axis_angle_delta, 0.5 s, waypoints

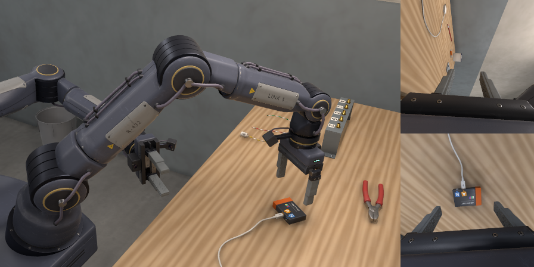R 405 -614 87, 0 0 -100, 65 76 0, 105. L 219 -358 128, -59 -80 0, -1 0 100, 51. Camera -456 -742 689, 80 35 -49, 43 -90 5

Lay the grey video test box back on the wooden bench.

right position: 0.0 0.0 2.2; rotation: 0.52 0.84 0.11 0.6
left position: -0.1 0.0 0.0
